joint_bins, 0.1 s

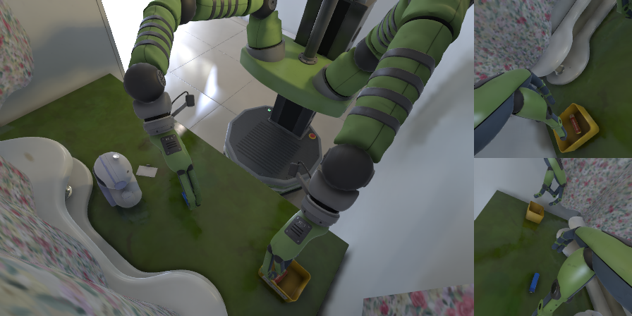R joints 8 74 62 56 -54 52 -33, 794 54 102, 4 9 -100, 40 91 10, 118, tips 15 -28 141, 24 110 143, 6 111 144. L joints -10 40 -24 82 -9 17 -19, 796 357 116, 7 26 -96, -98 21 -1, 34, tips 15 -6 146, 15 -75 144, 6 -34 71. Torso joints 359. Camera 975 293 644, -50 -28 -82, -61 78 11

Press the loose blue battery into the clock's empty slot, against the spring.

128 128 128 128 128 128 128 255 128 128 128 128 128 128 128 128 128 126 127 127 126 128 131 129 75 128 128 128 128 128 128 128 128 128 128
